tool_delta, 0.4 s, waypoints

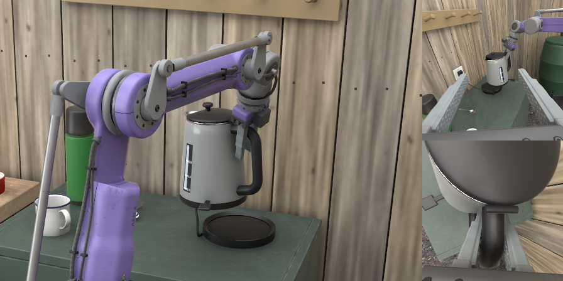R 91 477 1491, -4 90 44, 64 -31 71, 24. L -460 265 1417, 97 11 23, 23 2 -97, 80. Camera 734, 1 29 96, 100 -3 0

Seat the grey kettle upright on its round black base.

R464535546493495521476 L500500500
